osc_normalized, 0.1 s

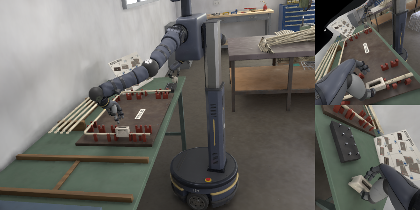R 312 -395 854, 17 -20 -97, 75 66 0, 37, tips 15 22 125, 23 73 125, 6 74 125, -10 40 66, -22 39 59. L 279 652 945, -24 -5 -97, -27 96 1, 50, tips 15 -14 125, 24 -79 126, 7 -79 126, -10 -40 66, -21 -39 59. Base. Camera -475 1844 1562, 37 -85 -37, -93 -36 -11

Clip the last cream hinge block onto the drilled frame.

[0.000, 0.001, -0.015, 0.000, 0.000, 0.000, 0.41, 0.000, 0.011, 0.000, 0.000, -0.010, 0.000, 0.000, -0.008, 0.000, 0.000, 0.000, 0.000, 0.000, 0.000, 0.000, 0.000, 0.000, 0.000, 0.000, 0.000, 0.000, -0.04, 0.000, 0.000, 0.000, 0.000, 0.000, 0.000, 0.000, 0.000, 0.000, 0.000, 0.000, 0.000, 0.000, 0.000, 0.000, 0.000, 0.000, 0.000]
